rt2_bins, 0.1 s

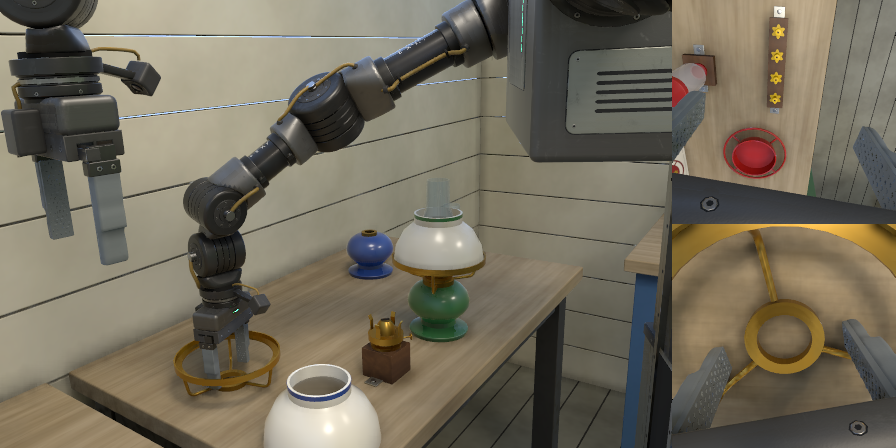R 580 -110 788, 0 0 -100, 16 99 0, 83. L 520 298 1143, 0 0 -100, -82 57 0, 110. Base. Camera 193 747 1279, 21 -94 -26, -98 -20 -5

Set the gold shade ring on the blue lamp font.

0 128 128 125 128 128 128 63 128 128 128 128 128 128 0 128 128 128
